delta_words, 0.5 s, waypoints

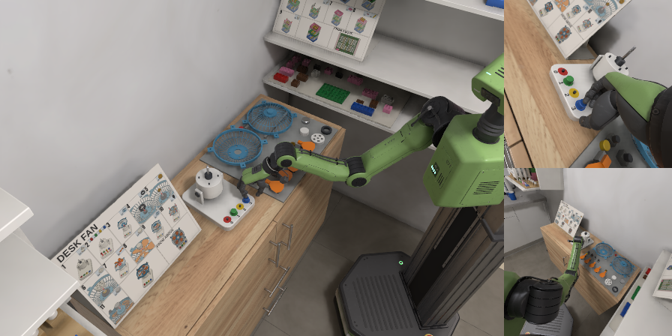R 9 1180 936, -2 100 0, -100 -2 2, 27, tips 15 26 124, 24 68 126, 6 68 125, -10 40 66. Base. Camera 2041, 1 74 67, 100 -1 0

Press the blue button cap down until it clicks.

R left 5 up 33 away 17 tipright 2 close 1t499500500i500500500m500499500r500500500 B500500500
